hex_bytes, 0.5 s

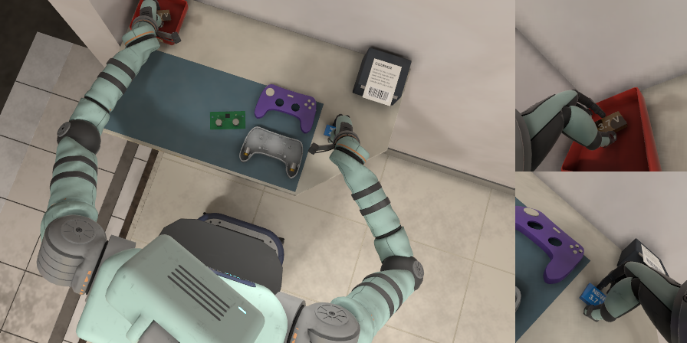R 218 1191 308, -13 99 6, 32 -1 95, 20, tips 13 15 105, 13 59 105, 5 37 62. L -266 1174 637, 11 95 30, 22 27 -94, 17, tips 13 -19 104, 14 -61 105, 5 -38 53. Base. Camera 1204, 1 99 16, 100 -1 0

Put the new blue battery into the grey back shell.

800800800800800800F8B8018537EC8007A97EB8008008009159335A986F771A754F67FD95E8047FE69F7F680080F872800800800
